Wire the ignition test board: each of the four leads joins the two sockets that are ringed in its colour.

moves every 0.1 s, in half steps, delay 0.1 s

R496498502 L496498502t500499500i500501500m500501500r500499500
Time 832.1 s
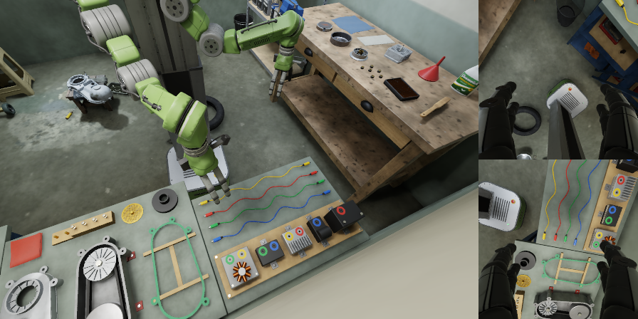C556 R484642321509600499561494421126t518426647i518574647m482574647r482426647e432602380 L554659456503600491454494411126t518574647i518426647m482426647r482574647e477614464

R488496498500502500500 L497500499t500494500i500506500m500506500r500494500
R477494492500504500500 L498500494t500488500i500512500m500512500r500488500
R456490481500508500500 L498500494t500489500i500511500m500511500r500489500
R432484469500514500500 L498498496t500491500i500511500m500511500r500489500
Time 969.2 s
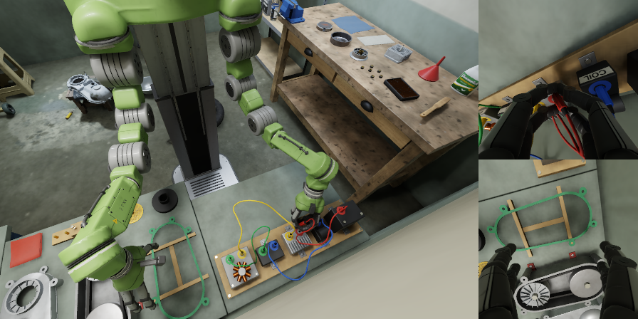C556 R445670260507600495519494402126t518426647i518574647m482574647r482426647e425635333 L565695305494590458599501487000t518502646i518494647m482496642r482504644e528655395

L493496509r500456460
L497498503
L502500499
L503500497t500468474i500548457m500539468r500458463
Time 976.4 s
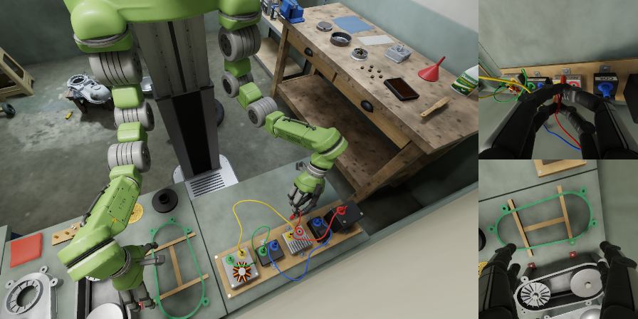C556 R445670260508600495519494402126t518426647i518574647m482574647r482426647e425635334 L556675313478587456593532517000t518511645i518502645m482495647r482504648e528647399

L458488534512464547500
L459492532514464544500
L458494530516466545500
L457496528519466546500e492496518
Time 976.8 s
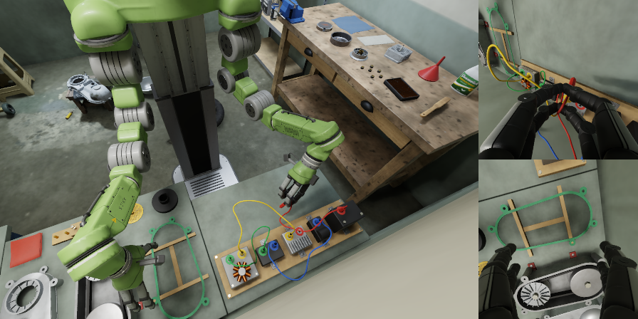C556 R445669260508600495519494402126t518426647i518574647m482574647r482426647e425635334 L547673320463581455569557545000t518511645i518502645m482495647r482504648e525645405

L458498524520468544500e493504514
L459502521522468543500e494510511
L458502519524470544500e494508511
L460504518525472546500e495510509
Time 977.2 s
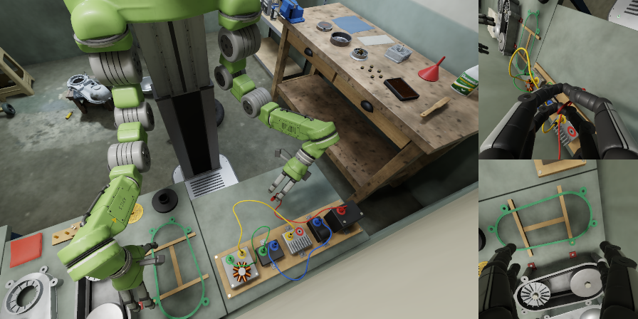C556 R445669260508600495519494402126t518426647i518574647m482574647r482426647e425635333 L537673325448573456535565567000t518511645i518502645m482495647r482504648e522645410

L463506515527472545500e495508509
L461510511528474543500e496508506
L463512509530476542500e496508502
L464516506532476543500
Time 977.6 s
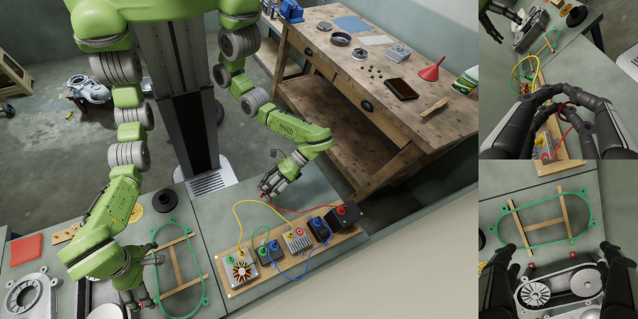C556 R445669260508600495519494402126t518426647i518574647m482574647r482426647e425635333 L529674327435563458499555583000t518511645i518502645m482495647r482504648e521647412

L467516503534478542500
L468518500534480542500
L471520497534482540500
L474524495534484536500
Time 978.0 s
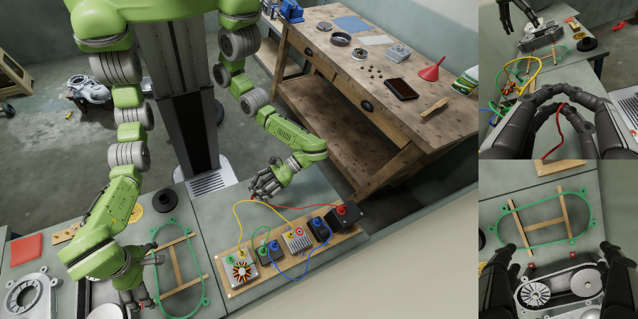C556 R444669260508600495519494402126t518426647i518574647m482574647r482426647e425635333 L522677327424552461474531591000t518511645i518502645m482495647r482504648e520647412

L481530497529488529500
L489534500520490522500
L499540503512494513500
L509540505504498505500
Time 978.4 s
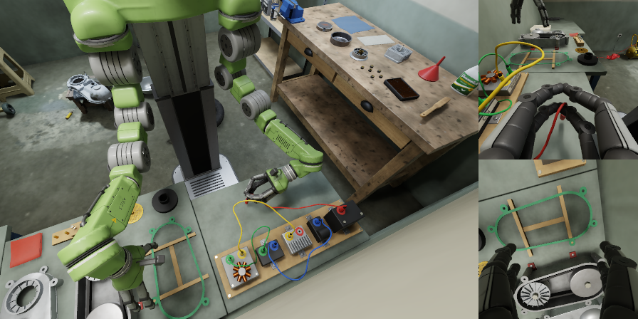C556 R445669260508600495519494402126t518426647i518574647m482574647r482426647e425635334 L518685326417541463460502592000t518511645i518502645m482495647r482504648e522648410

L516538508
L520534511
L522530513
L525526514
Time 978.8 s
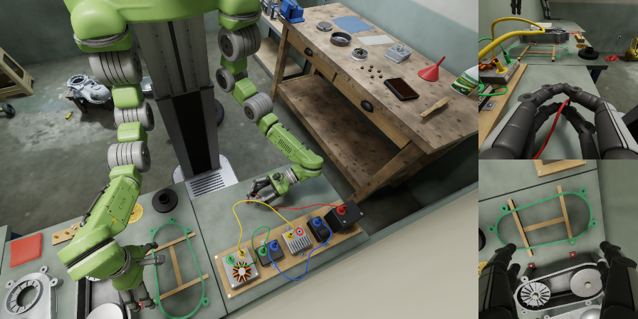C556 R445669260508600495519494402126t518426647i518574647m482574647r482426647e425635334 L521693328416541463460500592000t518511645i518502645m482495647r482504648e524651408

L529524514
L528524515
L525520514
L522516511
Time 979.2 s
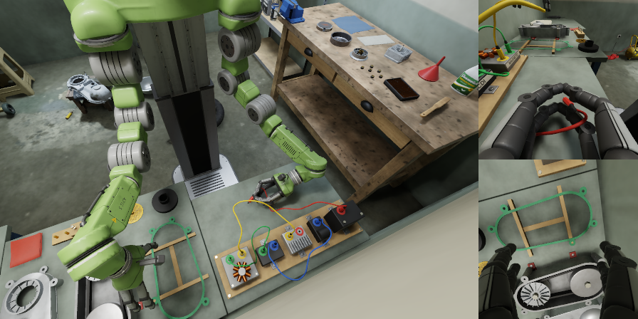C556 R445669260508600495519494402126t518426647i518574647m482574647r482426647e425635334 L527698331416541463460501592000t518511645i518502645m482495647r482504648e527652407

L515512509
L509506507
hold
hold
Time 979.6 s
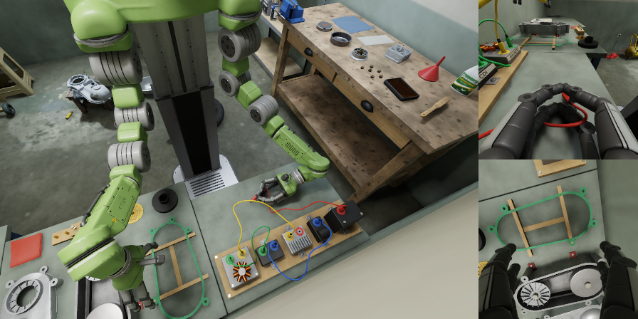C556 R445669260508600495519494402126t518426647i518574647m482574647r482426647e425635334 L530701332416541463460501592000t518511645i518502645m482495647r482504648e530652407

hold
hold
L499500503502500499500
L499500503503500497500t500466476i500544456m500549453r500450451
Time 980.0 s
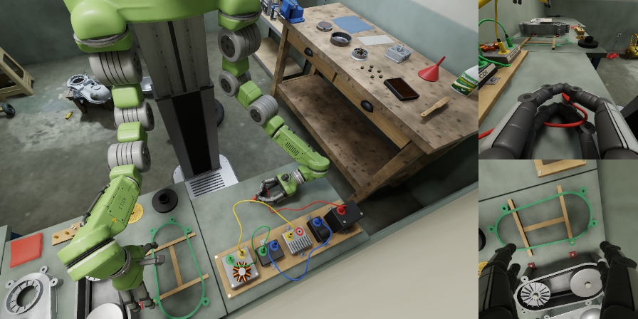C556 R445669260508600495519494402126t518426647i518574647m482574647r482426647e425635334 L530701332417541463460501592000t518511645i518502645m482495647r482504648e530652407

L498498501503500492500t500476485i500532472m500538469r500461468
L498498501504500490500t500497497i500500495m500507492r500493492
L499500503506500487500t500513501i500475501m500482499r500519499
L501502502507500484500t500515502i500473502m500480500r500522500
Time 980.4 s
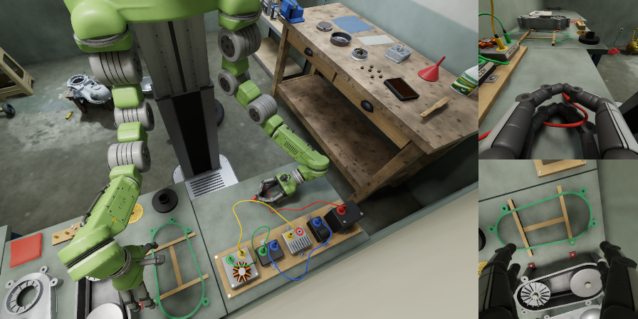C556 R445669260508600495519494402126t518426647i518574647m482574647r482426647e425635334 L530701332419547465460500592000t518512644i518500644m482494645r482505646e528652407

L501500502508500482500
L502500504508500482500
L504500505508500482500
L509498505509500479500
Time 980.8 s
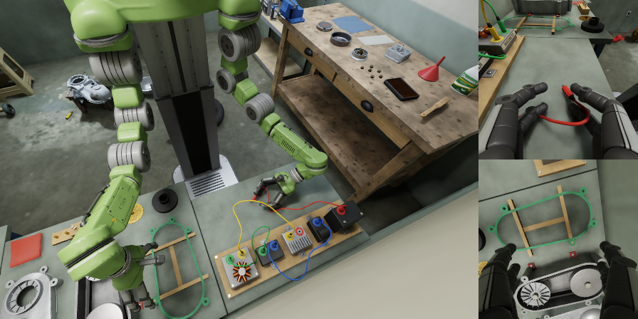C556 R445669260508600495519494402126t518426647i518574647m482574647r482426647e425635334 L531702332426559468460500592035t518526647i518475646m482475646r482525647e526651409

L512498508509500479500
L515498509509500479500t500497500i500502500m500502500r500497500
L519498510508500482500t500496499i500506499m500506499r500493498
L522498511507500484500t500486496i500520494m500521494r500479493
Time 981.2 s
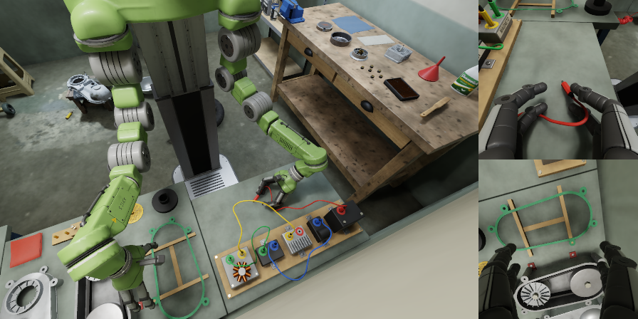C556 R445669260508600495519494402126t518426647i518574647m482574647r482426647e425635333 L534702334437572472460500592033t518525647i518475646m482475646r482524647e524650410

L527498513504500490500t500498500i500502500m500502500r500497500
L530498516502500495500t500503501i500495502m500495502r500506502
L533498517t500506502
L533496517
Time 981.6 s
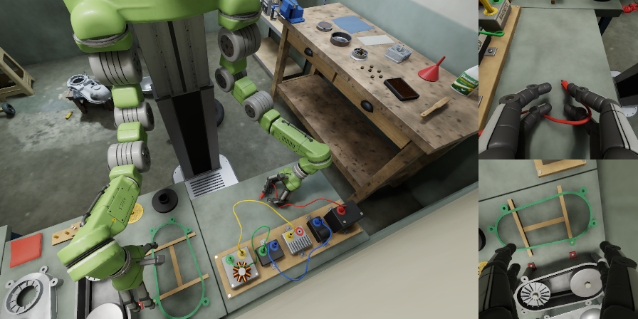C556 R444669260508600495519494402126t518426647i518574647m482574647r482426647e425635333 L541702337441577474460500591026t518521646i518480646m482480646r482520646e524649410

L530498516
L525496514
L517496510
L511498506
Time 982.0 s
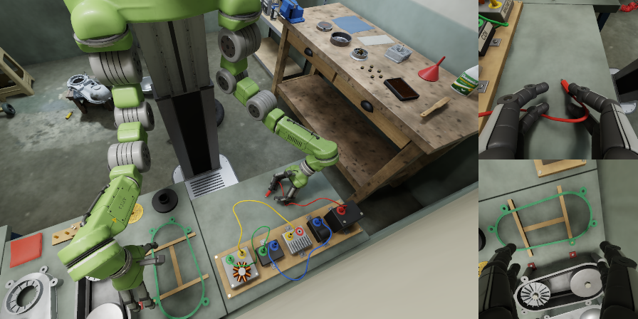C556 R445669260508600495519494402126t518426647i518574647m482574647r482426647e425635334 L547702339441576474460500591029t518523646i518477647m482477647r482523646e528648409

hold
hold
L499498503
hold
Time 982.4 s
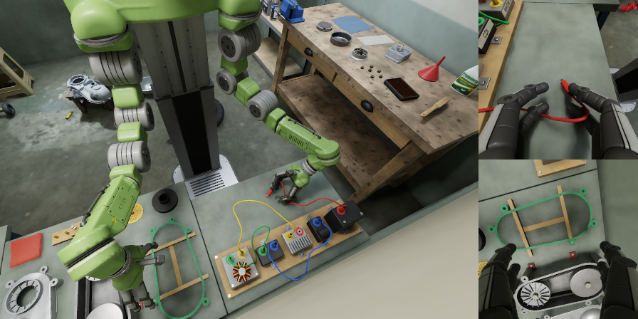C556 R445669260508600495519494402126t518426647i518574647m482574647r482426647e425635334 L548702340441577474460500592029t518523646i518477647m482477647r482523646e529648409

hold
L497498503501500497500
L496500506502500495500t500503500i500497500m500497500r500503500
L493500509504500490500t500508500i500492500m500492500r500508500
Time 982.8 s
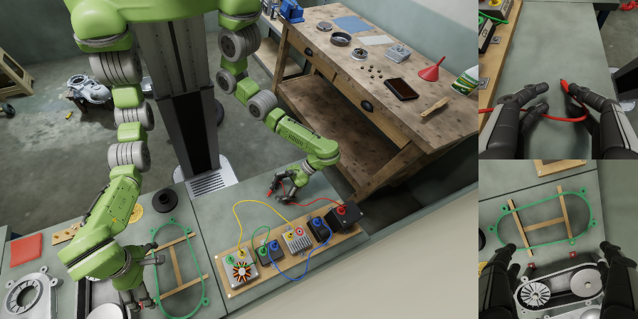C556 R445669260508600495519494402126t518426647i518574647m482574647r482426647e425635334 L548702340442577474460500591030t518523646i518477647m482477647r482523646e528648409

L490500513507500486500
L487498516508500482500
L486498519509500479500
L486500519509500479500e470510516
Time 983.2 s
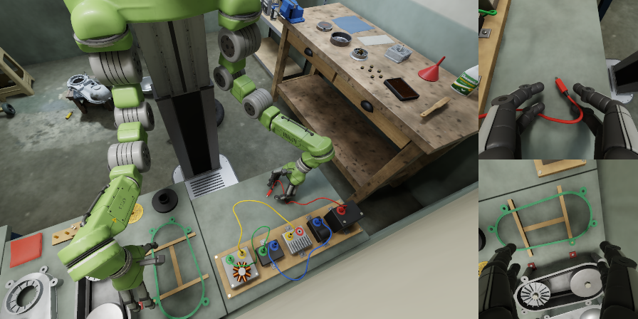C556 R445669260508600495519494402126t518426647i518574647m482574647r482426647e425635334 L546702343452585478459500591045t518530646i518470647m482470647r482530646e524648412

L486500519509500479500e474510515
L488498518510500481500e477506513
L491492515507500484500e483500511
L492486512504500490500e488498507
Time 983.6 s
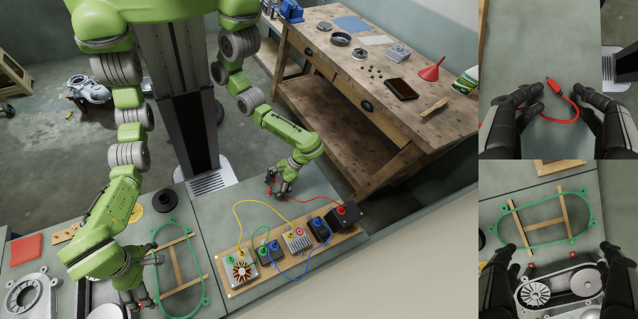C556 R444669260508600495519494402126t518426647i518574647m482574647r482426647e425635333 L544702347465592484459500591045t518531646i518469647m482469647r482531646e517650416

L493480509504500494500e494498502
L497480508e499498498
L498480505e502498499
L500484504
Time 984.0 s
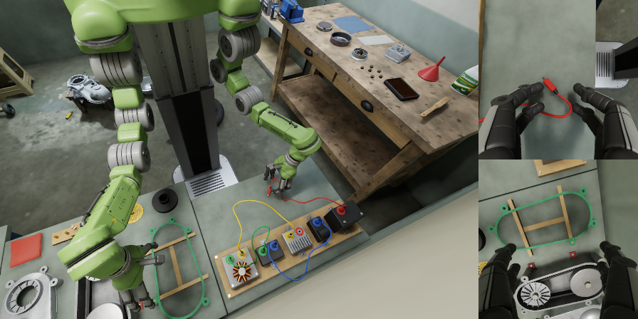C556 R444669260508600495519494402126t518426647i518574647m482574647r482426647e425635333 L543698348469594486459500591045t518531646i518469647m482469647r482531646e515650417

L499490503
L499496503
hold
hold
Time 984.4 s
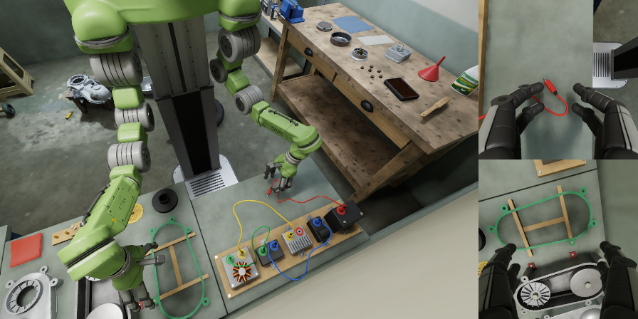C556 R445669260508600495519494402126t518426647i518574647m482574647r482426647e425635333 L543697348469594486459500591045t518531646i518469647m482469647r482531646e515649417

L501498502497498503500
L501496502493496509500t500498500i500503500m500503500r500498500
L503494501487492516500t500495500i500505500m500506500r500495500
L503494501484488524500i500505500
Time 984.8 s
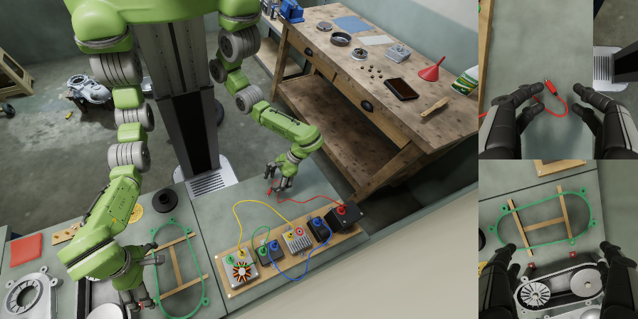C556 R444669260508600495519494402126t518426647i518574647m482574647r482426647e425635333 L543696348465592482457501590043t518530646i518470647m482471647r482530646e515649418

L505494502480486530500t500495500i500505500m500505500r500495500
L505492502477484533500t500499500i500501500m500502500r500499500
L505492502476484536500t500491498i500513496m500514496r500487497
L504494500476484536500t500498500i500502500m500501500r500498500
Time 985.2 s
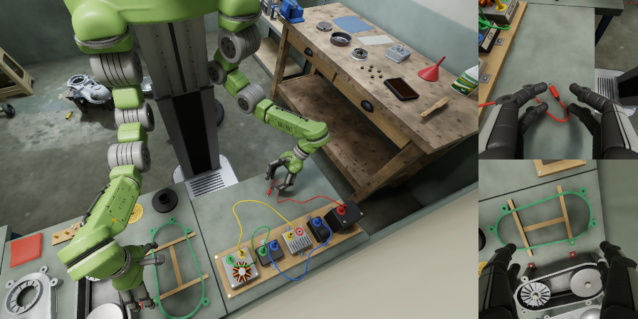C556 R445669260508600495519494402126t518426647i518574647m482574647r482426647e425635333 L544694348448578464447504585033t518524646i518475647m482476647r482525646e517649420

L505496502477482533500t500494498i500510497m500509497r500491497
L503496503477482533500t500503501i500496501m500495501r500504501
L503496503479484532500i500496501
L503496501481488527500m500494502r500505502
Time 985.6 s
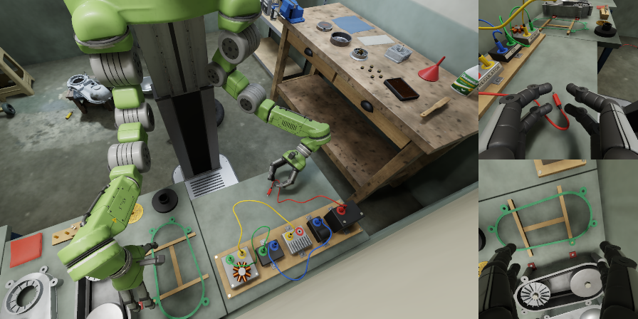C556 R445669260508600495519494402126t518426647i518574647m482574647r482426647e425635333 L544693347437555445436503576023t518521646i518481645m482481645r482520645e518651422

L503498501486492519500
L499500503492494512500
L499498503
L499498503499498503500
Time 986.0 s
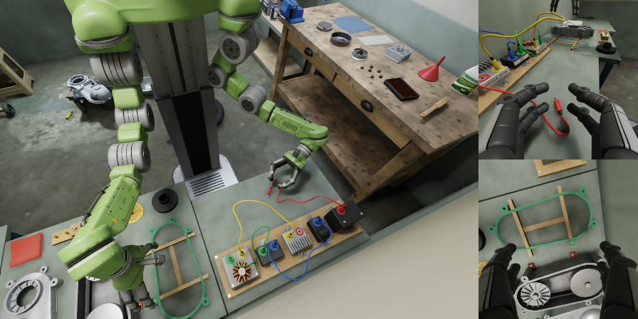C556 R445669260508600495519494402126t518426647i518574647m482574647r482426647e425635333 L545692347434542437431501572029t518523646i518478646m482477647r482523646e519653423

hold
hold
L496506502t500498500i500502500m500503500r500497500
L493514499t500496499i500505499m500506498r500494499
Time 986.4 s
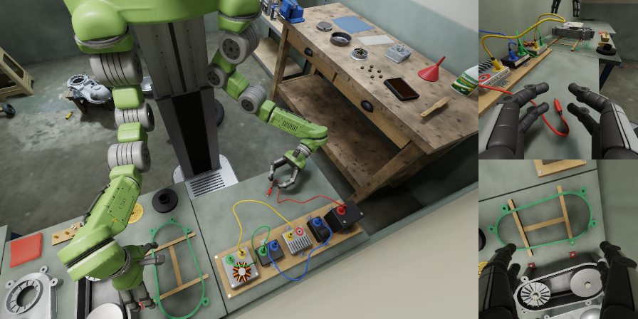C556 R445669260508600495519494402126t518426647i518574647m482574647r482426647e425635333 L545692347434541436430500572029t518523646i518477646m482477647r482523646e519653424

L488524498t500487496i500518494m500520493r500481494
L486532497t500498499i500503499m500504499r500496499
L488534498t500503502i500496502m500495502r500505502
L493530499r500509503
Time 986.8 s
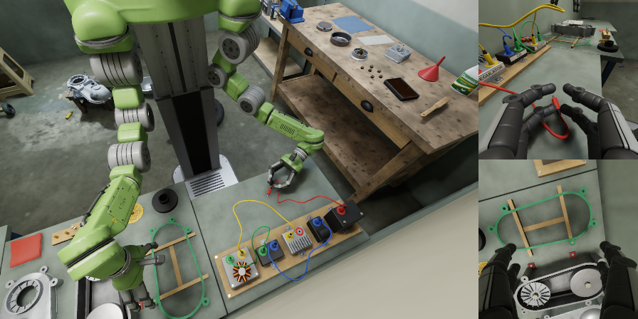C556 R445669260508600495519494402126t518426647i518574647m482574647r482426647e425635333 L542698346434540436431500572013t518516644i518487644m482488644r482512644e518655424

L496524500502500499500
L496516502
L499506503
hold
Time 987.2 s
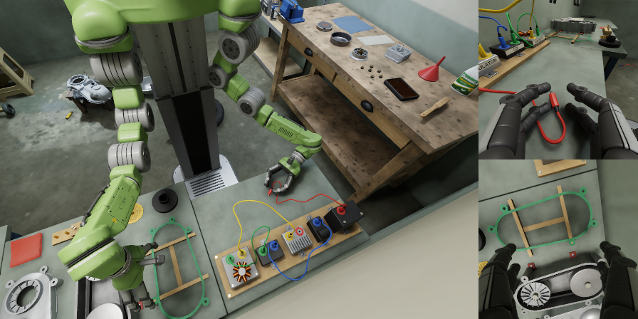C556 R445669260508600495519494402126t518426647i518574647m482574647r482426647e425635333 L542703346434541437431500572024t518520647i518480646m482481646r482520646e519657423

Lt500496499i500502500m500502500r500498500
Lt500494499i500505500m500504500r500496500
hold
L499502503t500496500i500505500m500505500r500495500
Lt500496500i500505500m500505500r500495500
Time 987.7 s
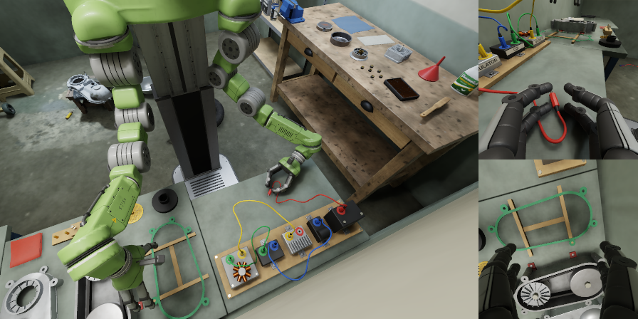C556 R445669260508600495519494402126t518426647i518574647m482574647r482426647e425635333 L542703346434541437431500572015t518515646i518484647m482482647r482517646e519657423

Lt500496500i500505500m500505500r500495500
Lt500496501i500505500m500506500r500495500
Lt500496500i500505500m500506499r500495500
Lt500495500i500505500m500507499r500495500
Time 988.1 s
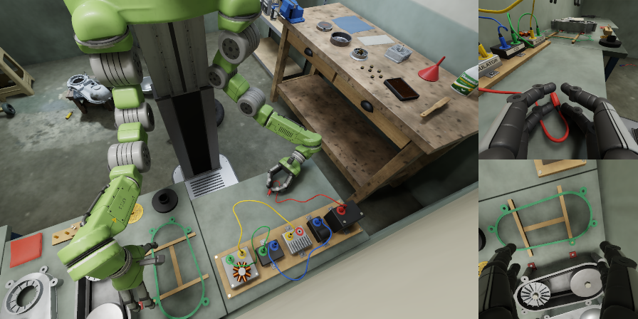C556 R445669260508600495519494402126t518426647i518574647m482574647r482426647e425635333 L542703346435541436430500572005t518510646i518489647m482485647r482512647e519657423

Lt500495500i500505500m500502499r500500499
Lt500495500i500505500r500500499
Lt500495500i500506500
Lt500497499i500503499m500503499r500498500
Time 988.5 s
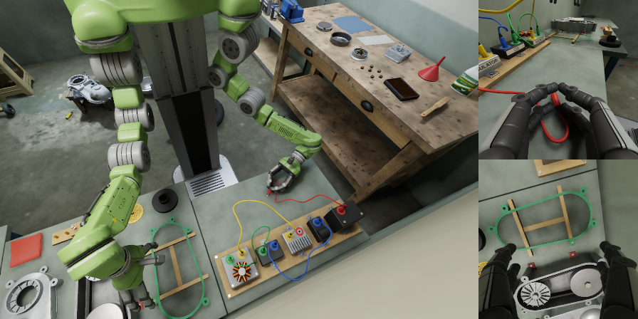C556 R444669260508600495519494402126t518426647i518574647m482574647r482426647e425635333 L542703346435541436430500572000t518506647i518493648m482486647r482512647e519657423

Lt500488494i500518491m500518493r500484494
Lt500475484i500536475m500536479r500466480
Lt500465473i500548457m500549462r500454462
Lt500463470i500550452m500550457r500452457
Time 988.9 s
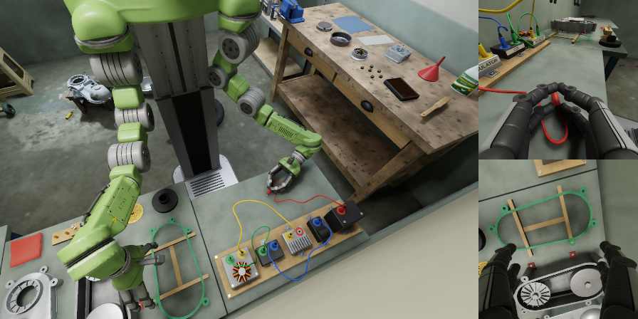C556 R444669260508600495519494402126t518426647i518574647m482574647r482426647e425635333 L542703346434541437430500572000t518504647i518494648m482488647r482509646e519657423

Lt500464471r500452458
Lm500547459r500454459
Lt500465472
hold
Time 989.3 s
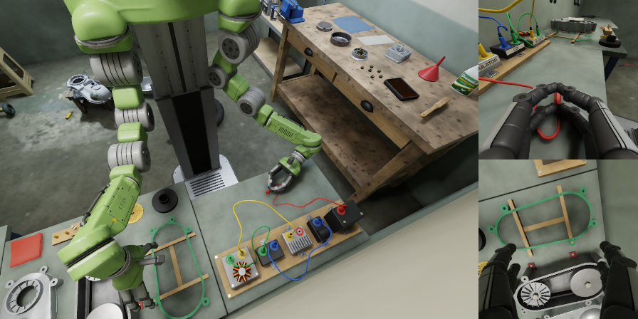C556 R444669260508600495519494402126t518426647i518574647m482574647r482426647e425635333 L542703346434541437430500572000t518502646i518494647m482491646r482507645e519657423

hold
hold
hold
hold
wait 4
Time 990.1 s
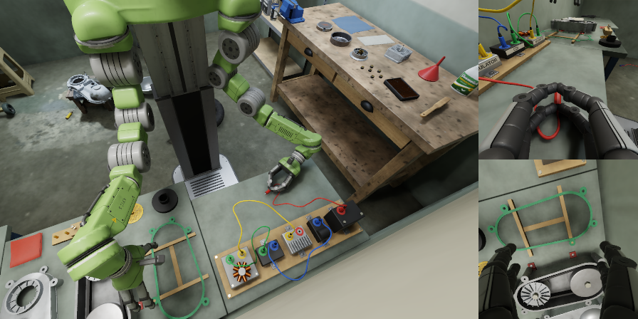C556 R445669260508600495519494402126t518426647i518574647m482574647r482426647e425635333 L542703346434541437431500572000t518502646i518494647m482491646r482507645e519657423

hold
hold
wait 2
L499496498498502494500
L501490493495504489500
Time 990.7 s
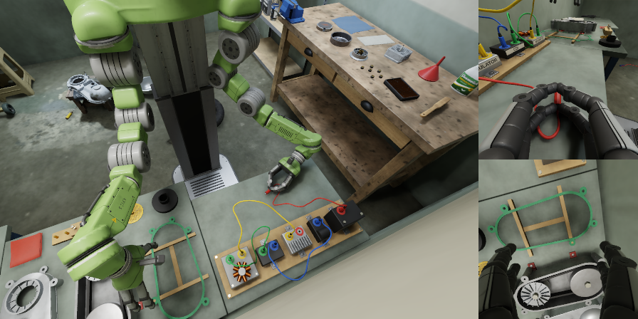C556 R445669260508600495519494402126t518426647i518574647m482574647r482426647e425635333 L542703346434541437431500572000t518502646i518494647m482491646r482507645e519657423

L503480486491506478500
L503472480487508468500
L505466474486512460500
L508462471484514455500
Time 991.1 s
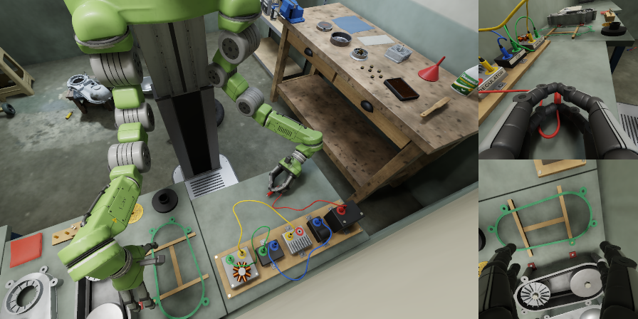C556 R445669260508600495519494402126t518426647i518574647m482574647r482426647e425635333 L543699342440549437436518575000t518502646i518494647m482491646r482507645e517657424

L507462469483516453500
L508464467485518452500
L510464466487520451500
L509466468488520453500
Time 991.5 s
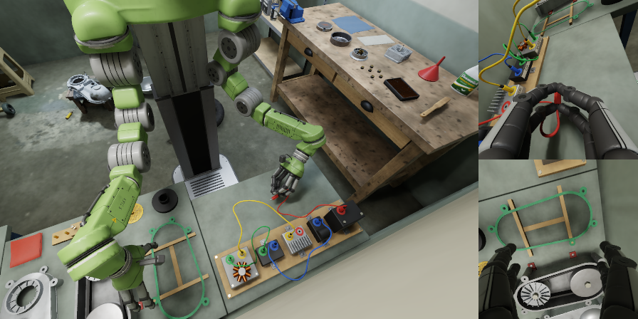C556 R445669260508600495519494402126t518426647i518574647m482574647r482426647e425635333 L545691335451561438458546578000t518502646i518494647m482491646r482507645e516656423

L509468468489520453500
L511470468492522454500
L512470467494524453500
L511474469495526455500
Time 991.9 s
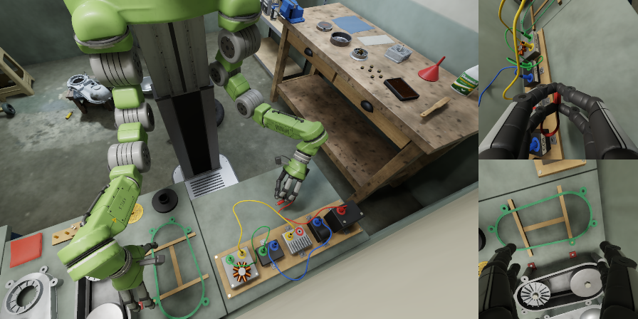C556 R444669260508600495519494402126t518426647i518574647m482574647r482426647e425635333 L548685327465572440491561579000t518502646i518494647m482491646r482507645e516656419

L511478469496526454500
L513478469498528453500
L515480468501528454500
L516484470502528456500
